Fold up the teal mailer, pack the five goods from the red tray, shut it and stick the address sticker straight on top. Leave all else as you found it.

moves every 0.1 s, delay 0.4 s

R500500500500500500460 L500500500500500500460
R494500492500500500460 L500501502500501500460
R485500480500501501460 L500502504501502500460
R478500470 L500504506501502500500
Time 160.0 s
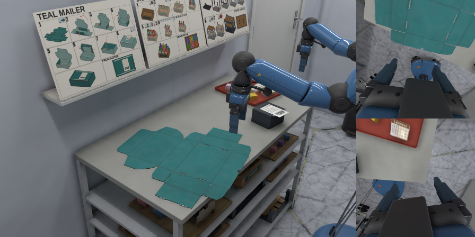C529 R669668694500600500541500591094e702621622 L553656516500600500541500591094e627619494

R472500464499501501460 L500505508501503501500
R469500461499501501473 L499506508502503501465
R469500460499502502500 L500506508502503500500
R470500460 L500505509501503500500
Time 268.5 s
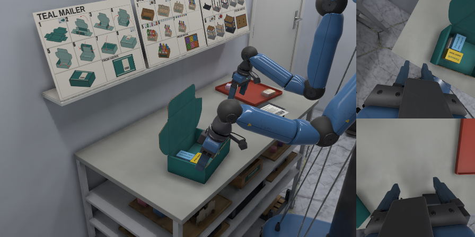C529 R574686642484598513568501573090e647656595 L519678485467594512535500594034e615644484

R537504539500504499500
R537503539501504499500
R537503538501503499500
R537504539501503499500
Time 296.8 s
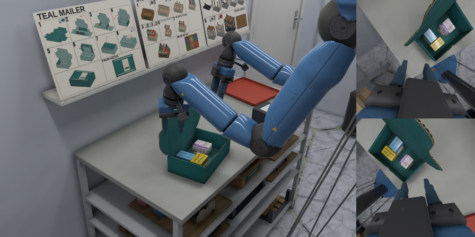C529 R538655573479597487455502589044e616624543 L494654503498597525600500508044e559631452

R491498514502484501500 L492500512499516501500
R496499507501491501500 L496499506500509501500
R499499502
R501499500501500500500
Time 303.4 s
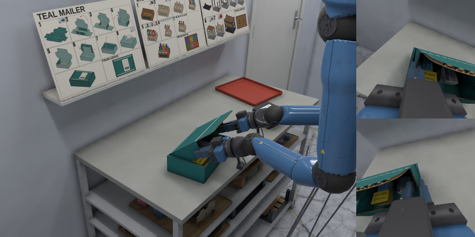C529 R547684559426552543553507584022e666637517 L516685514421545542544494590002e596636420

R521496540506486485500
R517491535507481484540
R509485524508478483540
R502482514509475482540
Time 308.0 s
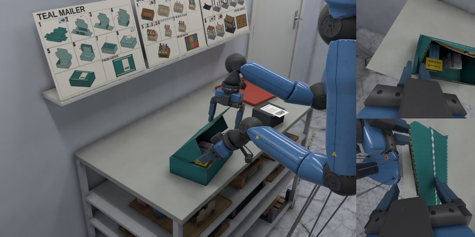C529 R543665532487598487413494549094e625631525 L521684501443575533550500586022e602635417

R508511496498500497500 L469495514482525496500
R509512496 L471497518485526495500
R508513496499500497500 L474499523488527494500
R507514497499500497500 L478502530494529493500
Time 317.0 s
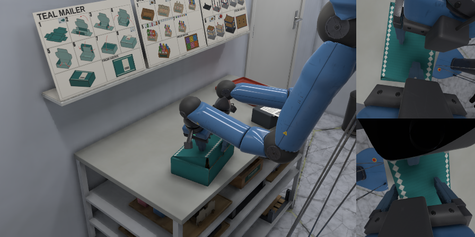C529 R533690536479598493416485552094e623631525 L523685522523591535585499447000e571635450

R508482504498500497500 L501513499
R506486503498500497500 L501512500
R502492502 L501512500
L501512499
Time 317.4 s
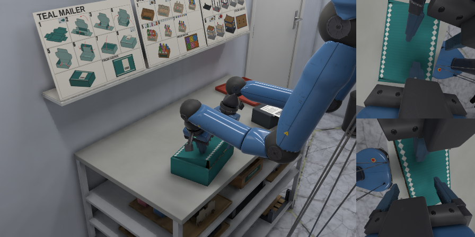C529 R539683533477597495417483552094e630633523 L524688522523591535585499447000e572635450

R500500500 L501510499
L501507499
hold
hold
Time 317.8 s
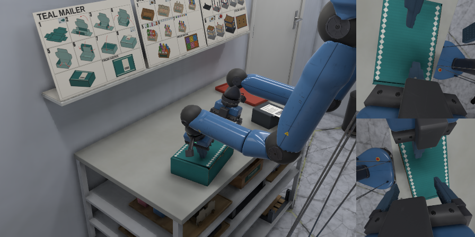C529 R541678535479598492416486553094e630633524 L525693521523591535585499447000e572635449

hold
hold
R511499509493509501500 L501502500
R524499518485518503500 L500499500
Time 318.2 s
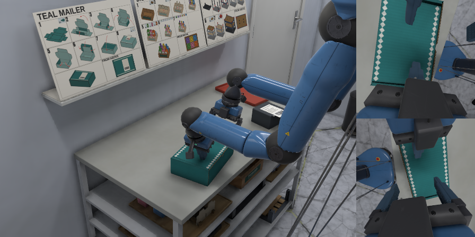C529 R541678535479598492416486553094e630633524 L525694521522591536585500447000e572635449

R533499524480524504500 L500495500
R537498527478527504500 L500491500
R539498528477528504500 L500490500
R538498528477529504482 L500490500500500501500
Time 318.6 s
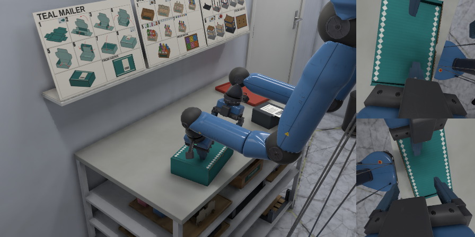C529 R544678537477597487422490561094e632634524 L525694521523591536585500447000e572635449

R537498527476529504500 L498490500
R537498527476528505500 L497491500500500501500
R538499528477528504500 L497491500500500502500
R538499528477529504500 L497491500499499502500
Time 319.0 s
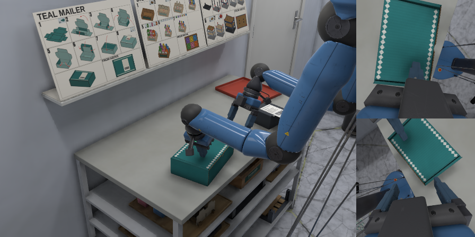C529 R561677550461586468454512588094e647637525 L525691521523591535585500447000e572635449

R538499528477529504500 L496491501499499502500
R538499528477528504500 L495491501500500503500
R537499528477528504500 L495492500500500503500
R537499528476529503500 L495492500500499503500
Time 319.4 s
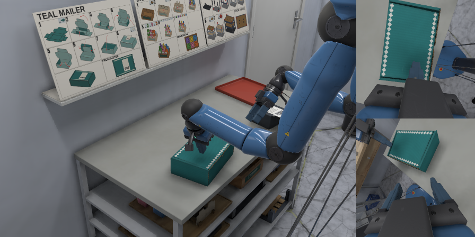C529 R578676562439569461493544589076e657638519 L524686521520591535585502447000e573635449

R537499528476529503500 L494492501500499504500
R538499529477528504500 L493493501500499504500
R538499529477528504500 L493493501499499504500
R537499529476529504500 L492493501499499504500
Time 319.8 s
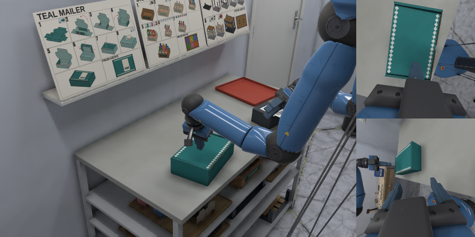C529 R595675575419551471524574563076e658637514 L521682522516592535585505448000e572635449

R537499528476529504500 L492493501500499505500
R536499528477527503500 L492494501500498505500
R531499524480523503500 L493495500499499504500
R524500518485518502500 L494496500500499503500
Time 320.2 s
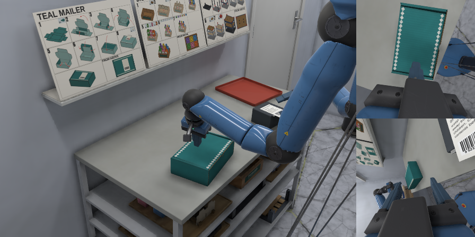C529 R612674588408538494537591518076e657637513 L518679522510593534586510449000e572635450

R513501510492510501500 L497498501
L499499500
hold
R499500500500500499500
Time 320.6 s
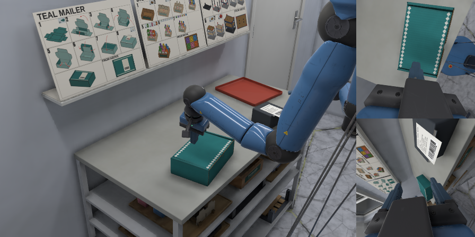C529 R627673599408534518529592474076e656637514 L515677522503594534586515451000e572635450

R500500500
R501502500501500500460
R503511503504500503460
R505520507507500506460
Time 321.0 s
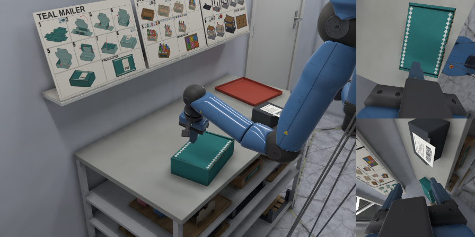C529 R629673601409535522527591468076e656637514 L514676522502594534586516451000e572635450

R507526509508500508462
R508529510509500508500
R508529510510500508500
R505528509509500507500
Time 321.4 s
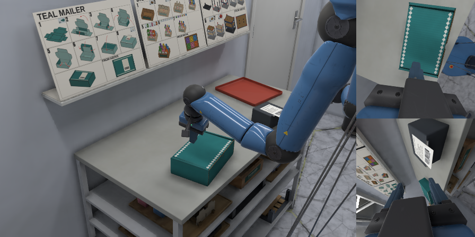C529 R630677601408531523525593472061e656637515 L514676522502594535586516451000e572635450

R493521509507501505500
R480514510504501503500
R477508508502500501500
R483502505
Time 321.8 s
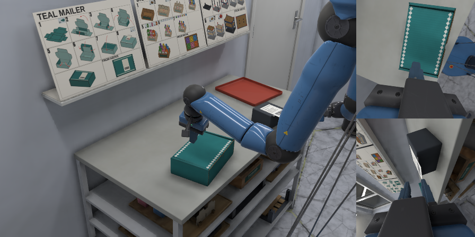C529 R633689606405515526512598486030e661637527 L514676522502594534586516451000e572635450

R491500502
hold
hold
R501500500500500500470
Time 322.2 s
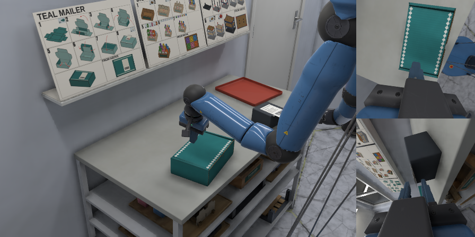C529 R626695610404509528507599492030e664635537 L514676522502594534586516451000e572635450

R500500500
hold
hold
hold
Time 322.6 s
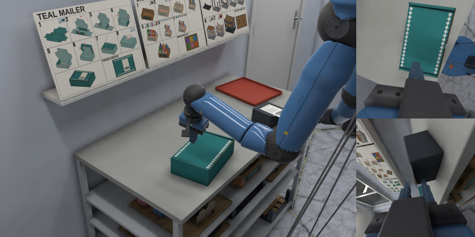C529 R624695610404509528508599492030e663635537 L514676522502594534586516451000e572635450

hold
hold
hold
hold
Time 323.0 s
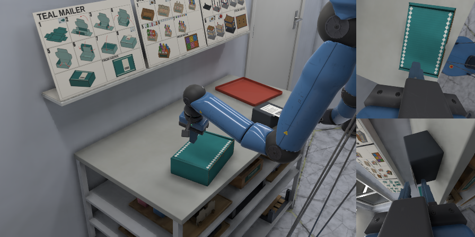C529 R624695610404509528508599492030e663635537 L514676522502594534586516451000e572635450

hold
hold
R499503500
hold
